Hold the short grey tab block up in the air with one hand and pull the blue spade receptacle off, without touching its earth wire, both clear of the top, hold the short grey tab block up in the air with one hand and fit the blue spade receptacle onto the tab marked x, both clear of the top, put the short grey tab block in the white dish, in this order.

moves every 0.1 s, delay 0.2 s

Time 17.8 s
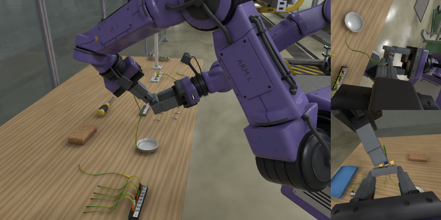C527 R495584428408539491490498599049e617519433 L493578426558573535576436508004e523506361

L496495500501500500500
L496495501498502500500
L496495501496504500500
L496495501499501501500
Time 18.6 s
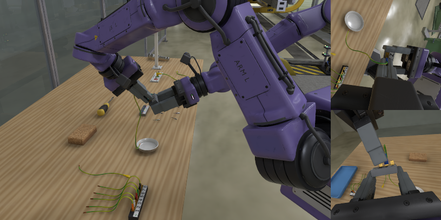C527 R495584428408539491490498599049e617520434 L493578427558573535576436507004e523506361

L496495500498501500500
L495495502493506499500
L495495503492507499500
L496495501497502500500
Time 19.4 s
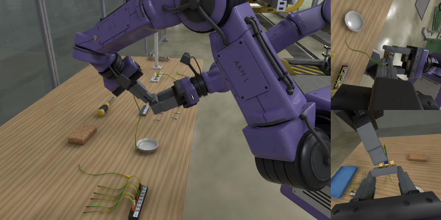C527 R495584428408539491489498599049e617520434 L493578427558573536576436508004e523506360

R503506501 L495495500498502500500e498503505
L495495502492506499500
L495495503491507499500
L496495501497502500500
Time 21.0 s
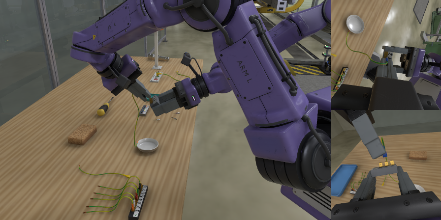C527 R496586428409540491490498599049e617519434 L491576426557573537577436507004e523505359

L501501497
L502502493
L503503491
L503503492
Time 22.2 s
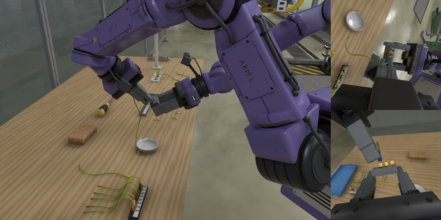C527 R496586428409540491490498599049e617519434 L492578423557573537577436507004e523505358

L501500500
L502501500
L503503500
L504504500
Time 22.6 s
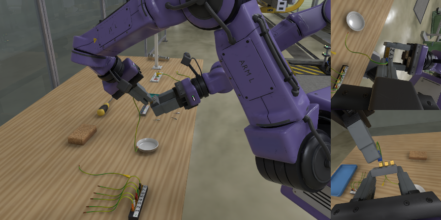C527 R496586428409540491490498599049e617519434 L493578423557573537577436507004e523505358

L504505500
L505505500
hold
hold
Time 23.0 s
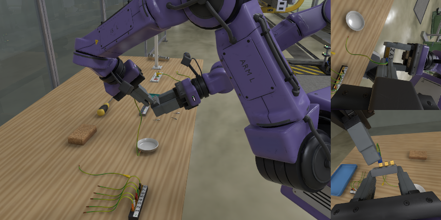C527 R496586428409541491490498599049e617519434 L493579423557573537577436507004e524504358

L503503501
hold
hold
hold
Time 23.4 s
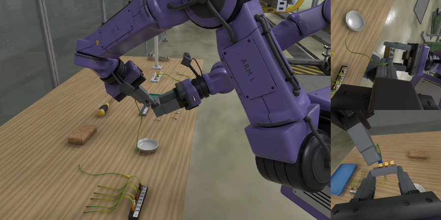C527 R496586428409541491490498599049e617519434 L494579424557573538577436507004e524504358

hold
hold
hold
L503504500499501499500
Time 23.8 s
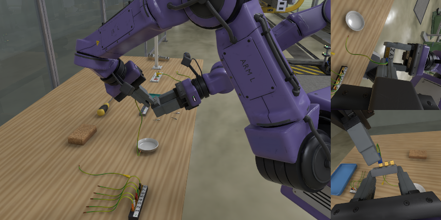C527 R496586428409541491490498599049e617519434 L494579424557573538577436507004e524504358

L504505500497503499500
L504505501494505499500
L503504502492507499500
L504504501496503500500e500503509
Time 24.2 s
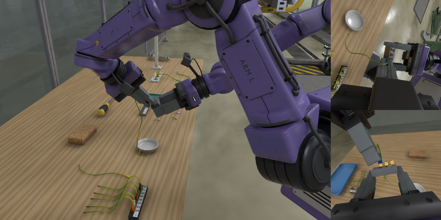C527 R496587428409541492490498599049e617519433 L494580424558574535577436507004e523505359

L504504500503498500500e505497500
L505504498508493500500
L505504497509493500500
L504504498503497500500
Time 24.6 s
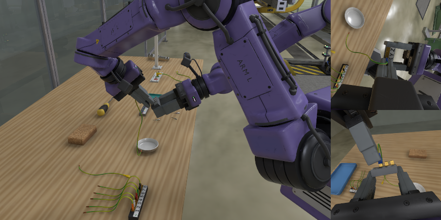C527 R496587428409542491490499599049e617520434 L494580424558573536577436507004e524505359

L503503501496503500500
L502503503490508499500
L503503504489509499500
L503504502495504499500
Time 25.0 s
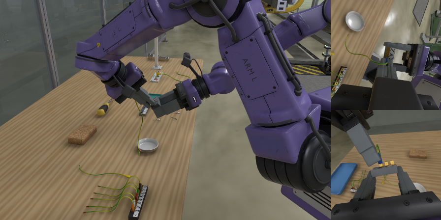C527 R496587428409541492490498599049e617519433 L494580423558573536577436507004e524504359

L504504499503498500500
L505504497508494500500
L505504497509493501500
L504504499503498500500
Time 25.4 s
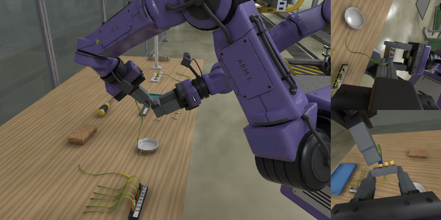C527 R496587428409542491490498599049e617520434 L494580424558573536577436507004e524505359

L503504501496503499500
L503503503490508499500
L502504503489509499500
L503504501495504499500
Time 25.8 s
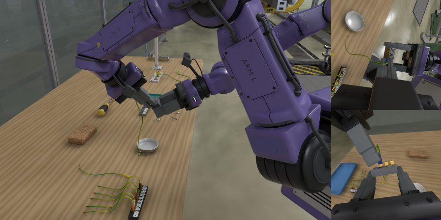C527 R496587428409542492490498599049e617519433 L494580423558573536577436507004e524505358

L504504499503498500500
L505504497508493500500
L505504497509493501500e509492490
L504504499503498500500
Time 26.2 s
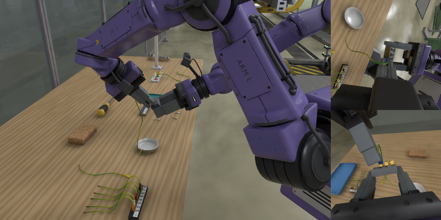C527 R496587428410542491489498599049e617520434 L494580424558573536577436507004e524505358

L503503501496504499500
L503503503490508499500
L503504503489509499500
L503504501495504499500
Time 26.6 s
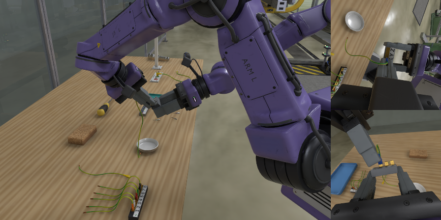C527 R496587428409542492490498599049e617519433 L494580423558573536577436507004e524505359

L504504499502498500500
L505504498508493500500
L505504497509492501500
L505504499503497500500
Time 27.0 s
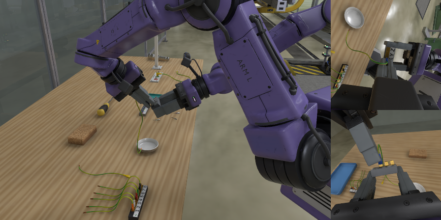C527 R496587428410542491490498599049e617520434 L494580424558573536577436507004e524505359

L503504501496503499500
L503504502494505499500
hold
hold
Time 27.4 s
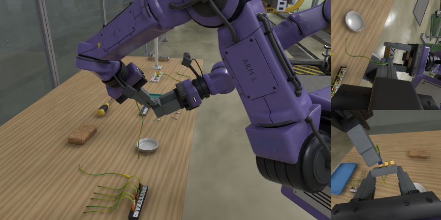C527 R497587428410542492490498599049e617519433 L494580423557573537577436508004e524504358

hold
hold
hold
hold
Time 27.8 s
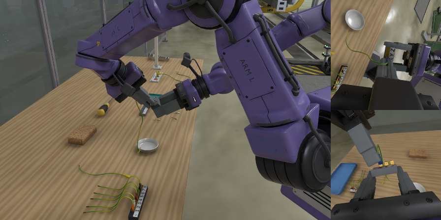C527 R497587428409542491490498599049e617519434 L494580423557573536577436507004e524504358

L504504500498502499500
L504504501495505499500
L504504502492507499500
L504505501496504499500
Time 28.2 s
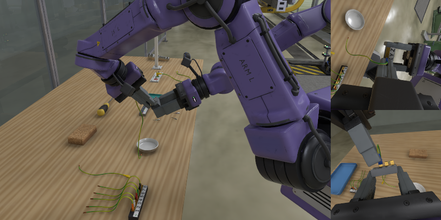C527 R497587428409542491490498599049e617519434 L494580424558574535577436507004e523505359

L504505500502498500500
L505505498507493500500
L506505497508493500500
L505504498503498500500
